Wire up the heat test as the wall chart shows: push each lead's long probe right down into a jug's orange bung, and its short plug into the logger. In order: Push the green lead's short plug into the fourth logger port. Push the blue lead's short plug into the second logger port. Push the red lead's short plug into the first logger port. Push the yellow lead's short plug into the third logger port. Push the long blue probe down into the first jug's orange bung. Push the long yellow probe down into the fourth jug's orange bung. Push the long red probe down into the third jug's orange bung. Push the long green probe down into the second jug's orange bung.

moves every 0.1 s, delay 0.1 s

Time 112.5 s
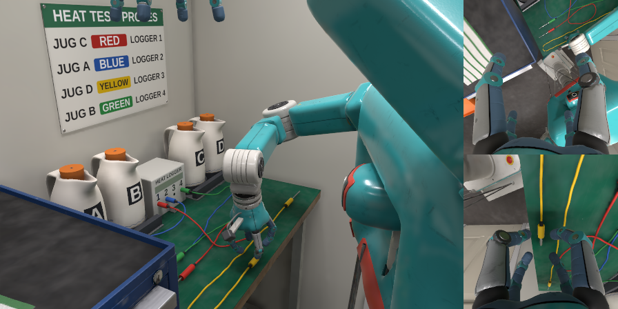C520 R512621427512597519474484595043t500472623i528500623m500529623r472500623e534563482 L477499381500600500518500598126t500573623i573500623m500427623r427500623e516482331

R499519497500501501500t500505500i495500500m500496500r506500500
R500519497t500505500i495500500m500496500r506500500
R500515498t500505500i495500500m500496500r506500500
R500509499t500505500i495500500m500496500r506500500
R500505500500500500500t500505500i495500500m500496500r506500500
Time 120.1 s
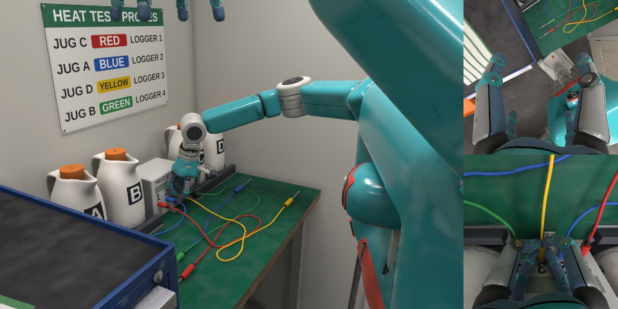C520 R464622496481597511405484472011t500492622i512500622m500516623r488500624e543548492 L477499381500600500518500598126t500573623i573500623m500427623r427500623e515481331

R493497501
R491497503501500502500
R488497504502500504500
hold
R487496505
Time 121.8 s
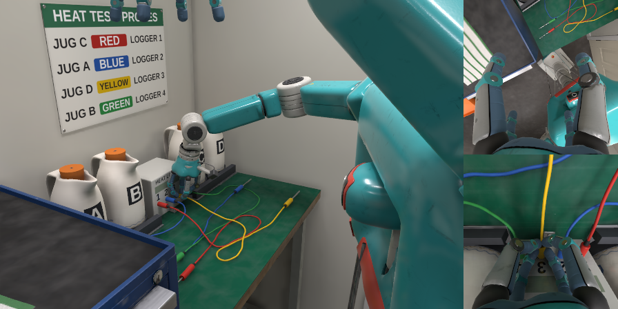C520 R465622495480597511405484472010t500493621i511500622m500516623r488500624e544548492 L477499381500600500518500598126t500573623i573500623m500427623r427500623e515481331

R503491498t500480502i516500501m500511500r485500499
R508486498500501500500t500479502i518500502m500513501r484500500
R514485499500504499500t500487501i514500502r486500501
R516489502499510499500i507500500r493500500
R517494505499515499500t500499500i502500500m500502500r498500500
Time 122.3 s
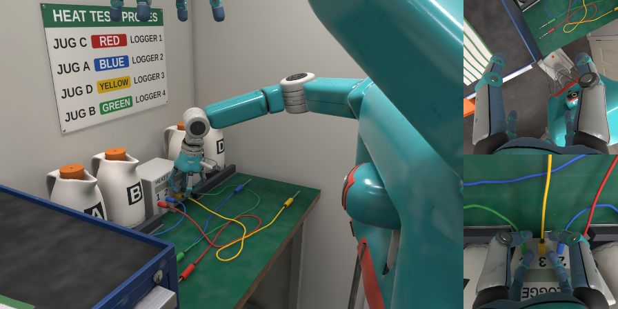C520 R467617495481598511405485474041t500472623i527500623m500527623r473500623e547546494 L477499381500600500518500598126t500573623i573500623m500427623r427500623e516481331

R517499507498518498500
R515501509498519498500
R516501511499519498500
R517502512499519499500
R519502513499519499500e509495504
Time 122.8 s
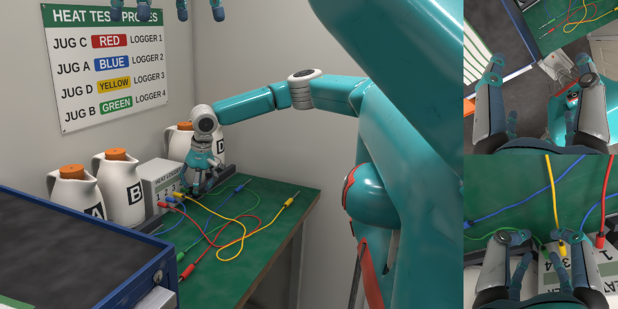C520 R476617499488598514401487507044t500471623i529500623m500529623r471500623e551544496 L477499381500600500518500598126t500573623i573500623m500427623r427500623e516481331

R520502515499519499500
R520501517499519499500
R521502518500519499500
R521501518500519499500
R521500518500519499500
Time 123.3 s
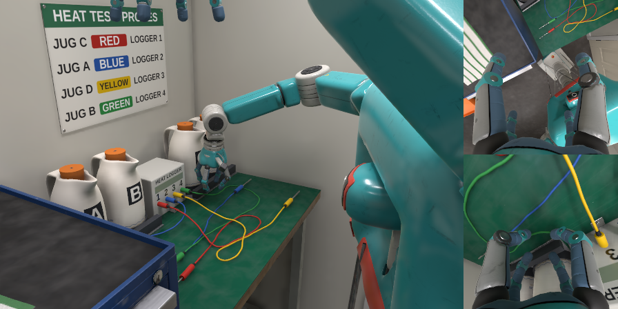C520 R487619508495599516410489542044t500471623i529500623m500529623r471500623e558542498 L477499381500600500518500598126t500573623i573500623m500427623r427500623e516482331

R520499519500519499500
R519498519500519499500
R517498517500519500500
R516499515500519500500
R514499513501519500500
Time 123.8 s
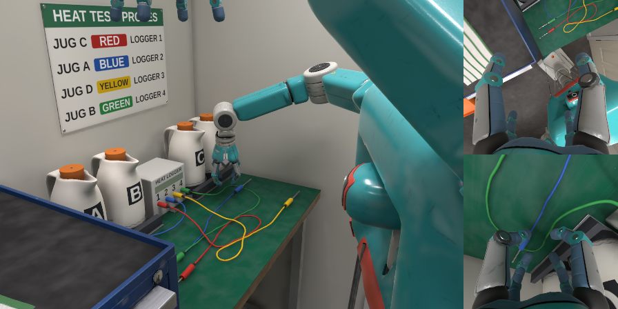C520 R498619517502599516431490571044t500471623i529500623m500529623r471500623e563540500 L477499381500600500518500598126t500573623i573500623m500427623r427500623e516482331

R511500511501518500500
R509501509501519500500
R507502507501518500500
R504504504500514500500
R502504502500509500500
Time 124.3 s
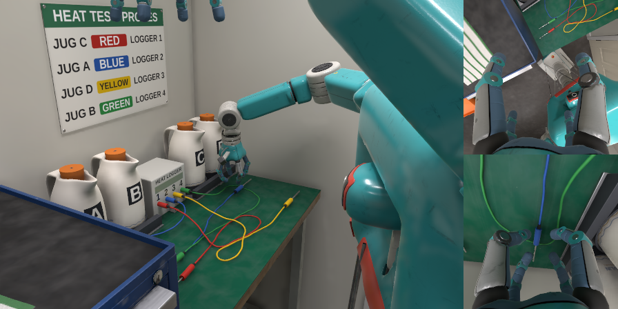C520 R503620523507598516460488591044t500471623i529500623m500529623r471500623e565540500 L477499381500600500518500598126t500573623i573500623m500427623r427500623e516482331

R501502501501505500500
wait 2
R501498499
hold
R501500499t500505500i495500500m500496500r504500500
R502507499500501501500m500495500r505500500
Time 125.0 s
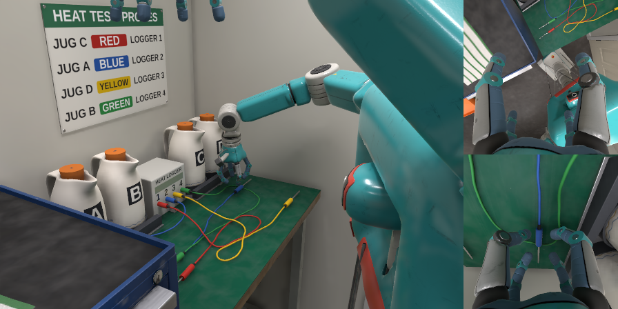C520 R504621524509598516469488594044t500471623i529500623m500529623r471500623e564541500 L477499381500600500518500598126t500573623i573500623m500427623r427500623e516482331

R502514498500502500500t500505500i495500500m500495500r505500500
R502518497500502500500t500505500i494500500m500495500r505500500e494508499
R502519498500502500500t500505500i495500500m500495500r505500500e496506498
R502514499t500505500i494500500m500495500r505500500
R501509499t500505500i494500500m500495500r505500500
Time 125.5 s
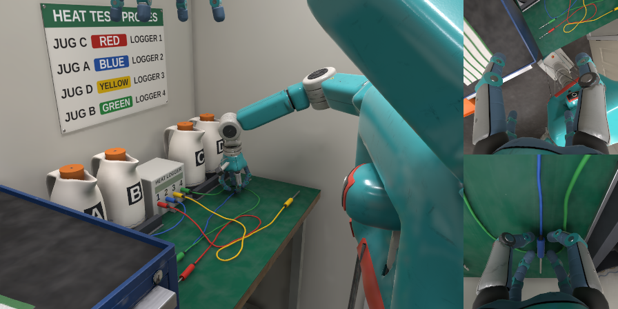C520 R505629523509598516471488595030t500479623i522500623m500522623r478500623e563545499 L477499381500600500518500598126t500573623i573500623m500427623r427500623e515482331

R500504500t500505500i494500500m500495500r505500500
R501503501t500505500i495500500m500494500r505500500
Rt500505500i495500500m500494500r506500500
R502503500500500500500t500504500i495500500m500499499r501500499
Rt500499500i496500500m500500499r500500499
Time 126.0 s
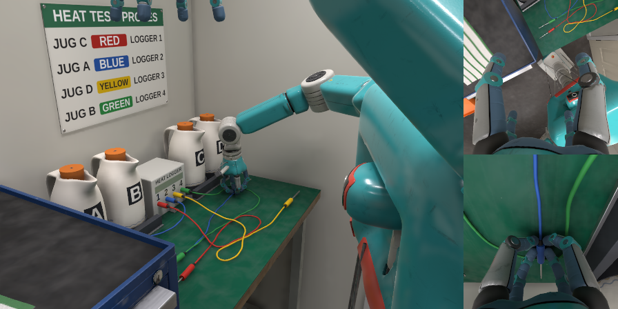C520 R504631523509598515472488595016t500487623i513500623m500517624r484500624e562546499 L477499381500600500518500598126t500573623i573500623m500427623r427500623e515481331

Rt500502499i496500498m500492497r507500497
R502503501t500508496i489500493m500483493r516500493
Rt500513493i482500488m500477488r523500488
Rt500513492i481500487m500477486r523500487
Ri482500489
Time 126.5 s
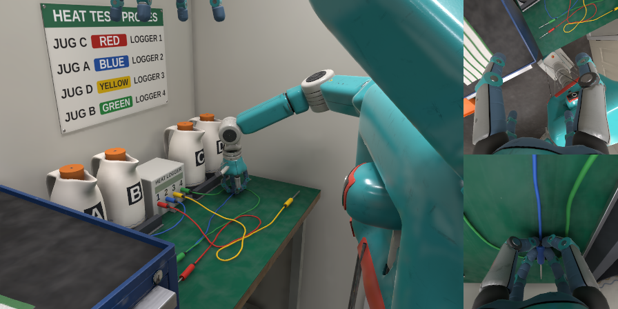C520 R504631523508598515472487595012t500489622i511500622m500515623r485500623e562546499 L477499381500600500518500598126t500573623i573500623m500427623r427500623e515481331

Rt500512493i482500489
Rm500478487
R501500500
R500490498
R497478495499500501500
R490465488498501503500
R484459480497502506500
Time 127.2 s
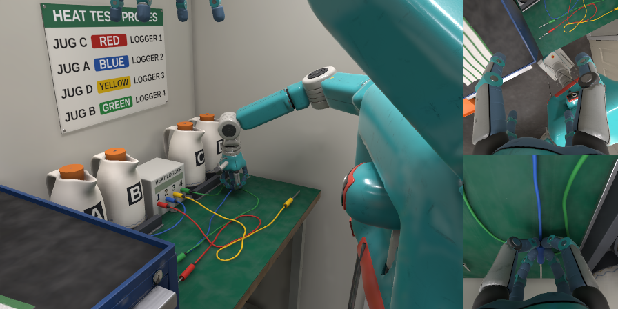C520 R503626521508599515472488595011t500490622i510500622m500514623r486500623e563544500 L477499381500600500518500598126t500573623i573500623m500427623r427500623e516481331

R480457477495502509500
R478459475494502511500
R477461474494502512500
R477462473494502513500
R476463473494501513500
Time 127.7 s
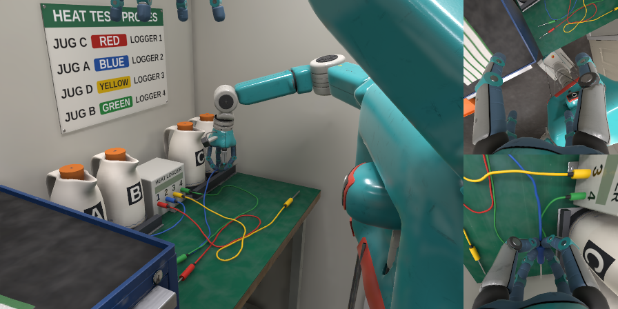C520 R491604508489599505478492597011t500490622i510500622m500514623r486500623e566535500 L477499381500600500518500598126t500573623i573500623m500427623r427500623e516481331

R476463473494500513500
R475464472494500514500
R474464472494499515500e500492499
R474465472494498515500e498493499
R473465473494498514500e495495498 Le500501501
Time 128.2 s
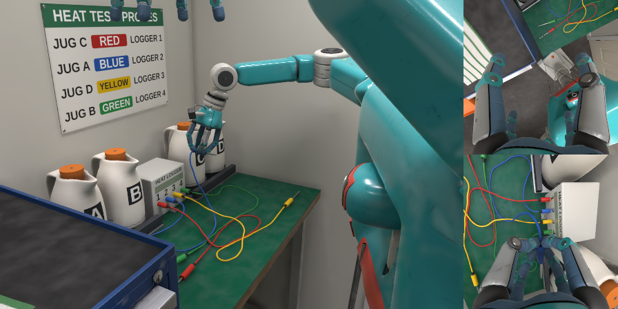C520 R475585492463593494479497598011t500490622i510500622m500514623r486500623e567530500 L477499381500600500518500598126t500573623i573500623m500427623r427500623e516482331

R472467472493498514500
R472468472492498515500
R471468472492498515500
R471469471492497515500
R470470471491497514500
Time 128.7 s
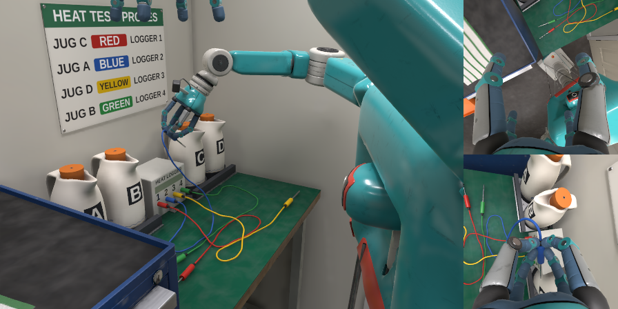C520 R459567476440577481474504597011t500490622i510500622m500514623r486500623e562530499 L477499381500600500518500598126t500573623i573500623m500427623r427500623e516482331

R469471472490497513500
R467472471489497513500
R467474471488498512500
R466476471486499511500
R466478472485499510500
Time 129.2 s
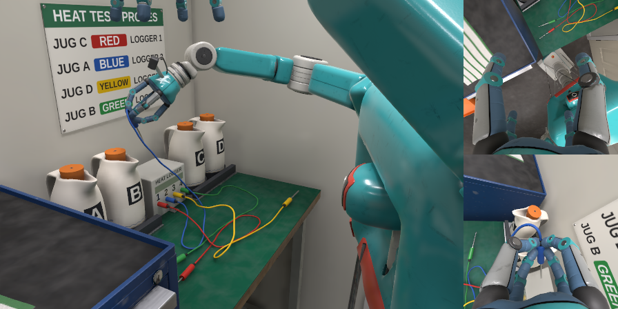C520 R440552460425555463467517593011t500490622i510500622m500514623r486500623e550534495 L477499381500600500518500598126t500573623i573500623m500427623r427500623e516482331

R468481474484500507500e474512486
R470484476483501505500e475509485
R472488479482503504500
R475492482482504502500
R479494484482504500500
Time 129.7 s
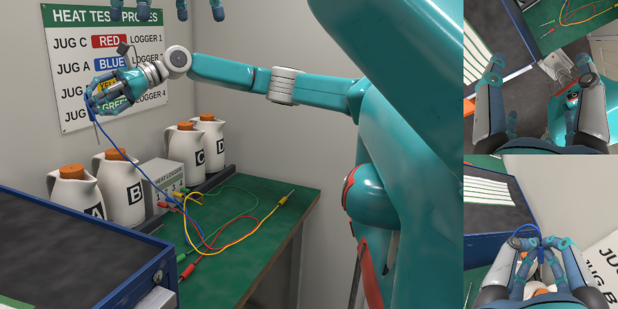C520 R422544447419533451466542584011t500490622i510500622m500514623r486500623e535541487 L477499381500600500518500598126t500573623i573500623m500427623r427500623e516482331

R483496487483505499500
R487498489484507499500
R490500492485507498500
R493501495488505498500
R497502497492504499500
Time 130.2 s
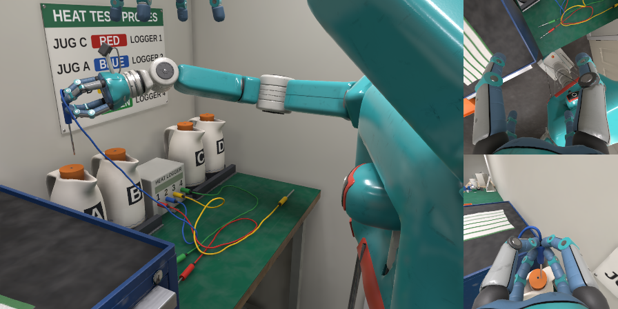C520 R414543441414519452476567570011t500490622i510500622m500514623r486500623e529545482 L477499381500600500518500598126t500573623i573500623m500427623r427500623e516482331

R500501498496502500500
hold
hold
hold
hold
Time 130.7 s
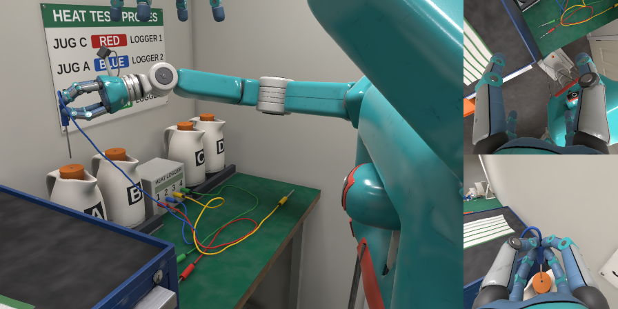C520 R413544441413517453478571567011t500490622i510500622m500514623r486500623e528546481 L477499381500600500518500598126t500573623i573500623m500427623r427500623e516482331

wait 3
R501503500
R500507501
R500508500500500499500
R500507499
R500506498
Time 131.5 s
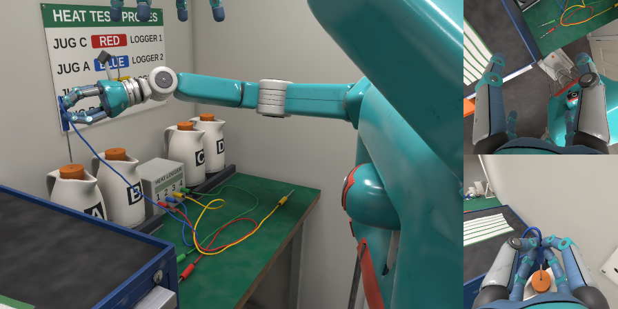C520 R413547441413518453478571567011t500490622i510500622m500514623r486500623e528548481 L477499381500600500518500598126t500573623i573500623m500427623r427500623e516482331

R499506499
R499506499
R500506499
hold
hold
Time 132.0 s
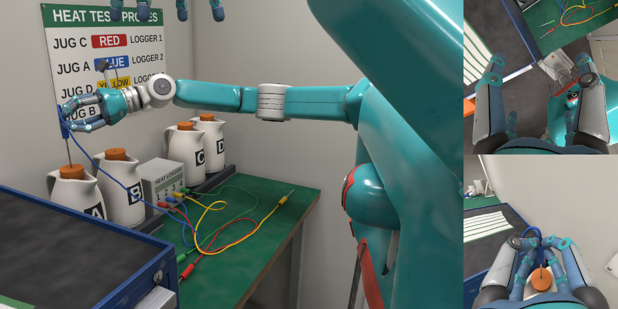C520 R412551440413518453478571568011t500490622i510500622m500514623r486500623e528550480 L477499381500600500518500598126t500573623i573500623m500427623r427500623e516482331

hold
hold
R501505500
R501513500
R501521500
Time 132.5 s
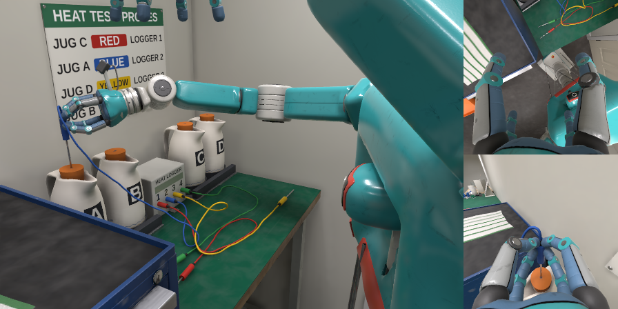C520 R412552440413518453478570568011t500490622i510500622m500514623r486500623e528551480 L477499381500600500518500598126t500573623i573500623m500427623r427500623e516482331

R501524500
R501526500
R500529500
R499532501
R498528501
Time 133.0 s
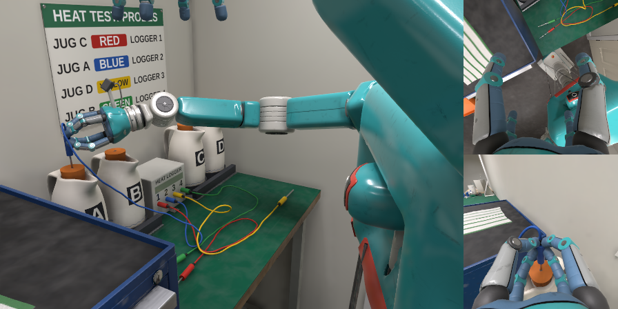C520 R413562440413517453477570567011t500489622i510500622m500514623r486500623e529559479 L478498380500600500518500598126t500573623i573500623m500427623r427500623e516482331

R498523500
R499518500
R499515500
hold
R498515501
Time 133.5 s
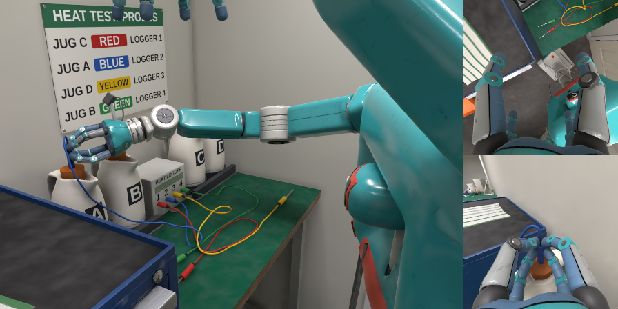C520 R413569440413516453477570567011t500489622i510500622m500514623r486500623e529564477 L478498380500600500518500598126t500573623i573500623m500427623r427500623e516482331

R498515501501500498500
hold
hold
hold
hold
R498507501
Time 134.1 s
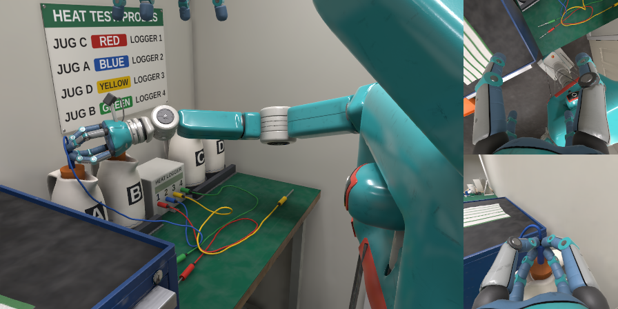C520 R413569440413516453476570567011t500489622i510500622m500514623r486500623e529565477 L478498380500600500518500598126t500573623i573500623m500427623r427500623e516482331

R498500501
R497497501e498489503
R499496500e499492502
hold
hold
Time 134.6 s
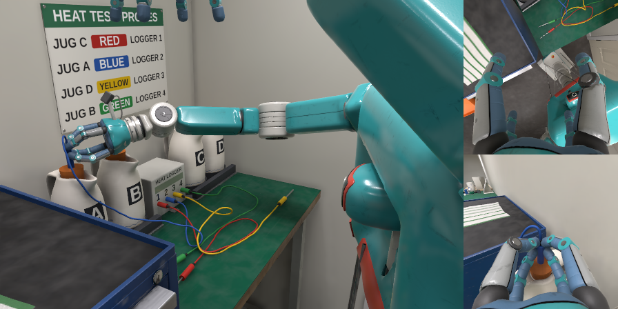C520 R412568440413518453478570568011t500490622i510500621m500514623r486500623e529561478 L477499381500600500518500598126t500573623i573500623m500427623r427500623e516482331

hold
R500497500500500500500t500511493i483500489r521500487
R501498501t500505496i491500494m500486492r513500492
R504498502t500492500i507500500m500502498r498500498
R507497503t500483502i518500502m500513500r487500500
R513495506t500482502i520500502m500515500r486500501
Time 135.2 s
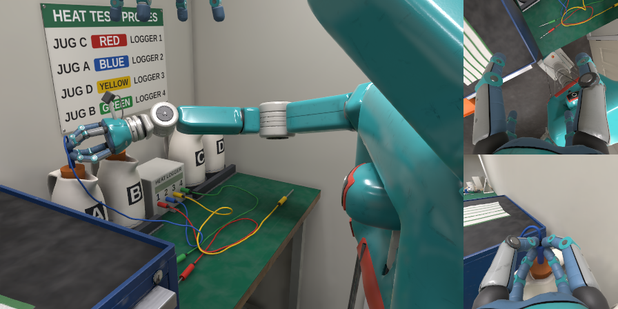C520 R413568441413518453478570568016t500486621i512500621m500515622r483500622e530561479 L477499381500600500518500598126t500573623i573500623m500427623r427500623e516482331

R520496511501500499500m500514501r487500500
R533496517502499498500t500495500i507500500m500507500r494500500
R543494522504498496500t500499500i502500500m500502500r498500500
R548496524508496492500
R550500524511495490500
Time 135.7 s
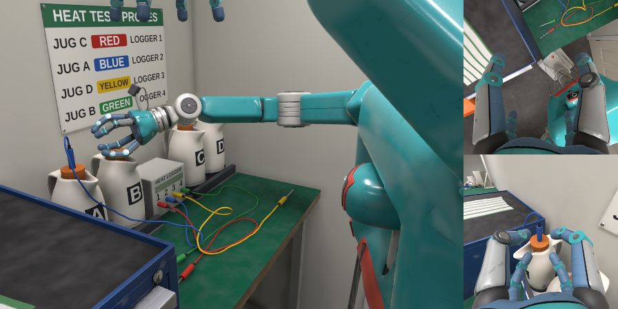C520 R429566450415525453480568571045t500471623i529500623m500529623r471500623e542556489 L477499381500600500518500598126t500573623i573500623m500427623r427500623e516482331

R549504523512495488500
R548507523513494487500
R547510522513494487500e532474511
R547513522513495487500e532473509
R545515521513496487500
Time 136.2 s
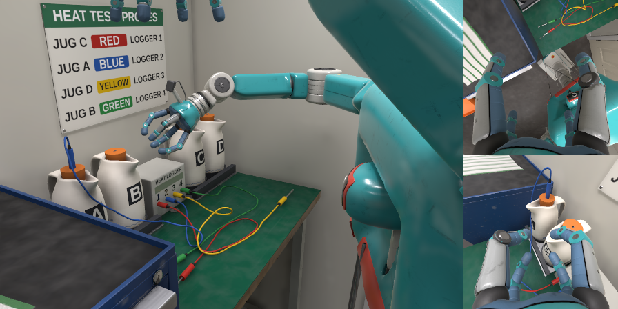C520 R456571462429554455487553584045t500471623i529500623m500529623r471500623e563542500 L477499381500600500518500598126t500573623i573500623m500427623r427500623e516481331

R544517521513496487500
R544519521513495487500
R544520520513495487500
R543522520513496487500
R543523520513496486500
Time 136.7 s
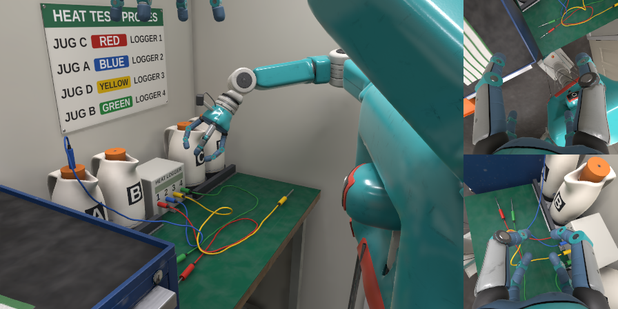C520 R481582474449579466491534594045t500471623i529500623m500529623r471500623e578530501 L477499381500600500518500598126t500573623i573500623m500427623r427500623e516482331

R542523519513496486500
R542524519512496486500
R542525520512496487500
R542526520512496487500
R541527519512496487500
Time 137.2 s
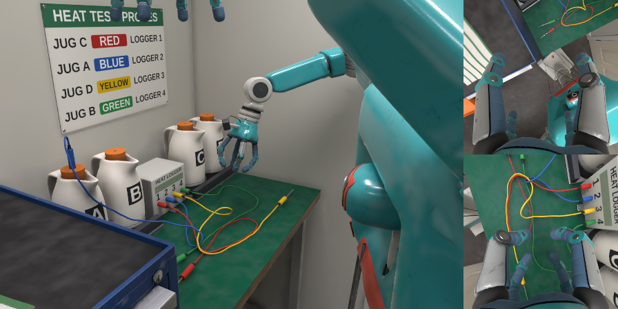C520 R505596485473595484490513599045t500471623i529500623m500529623r471500623e586523500 L477499381500600500518500598126t500573623i573500623m500427623r427500623e516482331

R540527519512496487500
R540528520511495488500
R540528520510495488500
R539528520511494488500
R535527519511493489500
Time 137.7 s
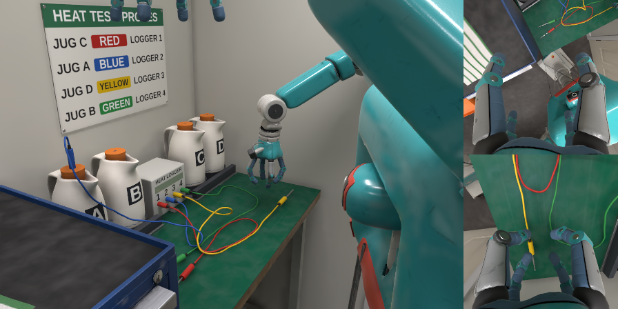C520 R527612497497600504482496598045t500471623i529500623m500529623r471500623e590521499 L477499381500600500518500598126t500573623i573500623m500427623r427500623e516482331

R525522513508493491500
R514515507505495494500
R506507503503498497500
hold
hold
